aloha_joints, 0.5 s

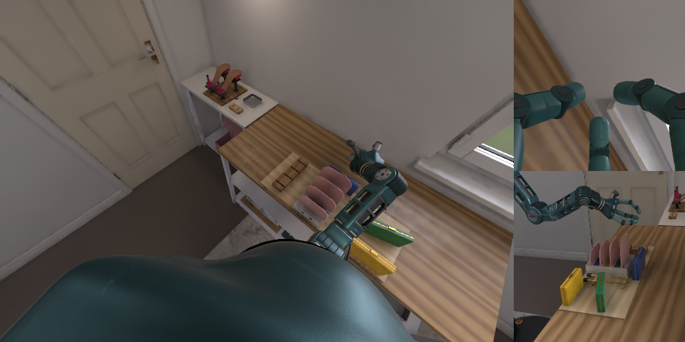R joints 22 29 89 43 -81 33, 711 -147 1063, 92 -17 -35, 1 -88 47, 28, tips 0 -22 152, 20 11 153, -20 11 152. Torso joints 732. Base. Camera 106 32 1619, 50 26 -83, 45 -89 0
[0.392, 0.506, 1.549, 0.749, -1.406, 0.583, 0.19, 0.000, -0.022, 0.152, 0.020, 0.011, 0.153, -0.020, 0.011, 0.152, 0.732, 0.000, 0.000, 0.000]

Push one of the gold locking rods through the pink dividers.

[0.393, 0.502, 1.558, 0.750, -1.410, 0.585, 0.19, 0.000, -0.023, 0.153, 0.020, 0.012, 0.152, -0.019, 0.012, 0.152, 0.732, -0.127, 0.000, -0.001]
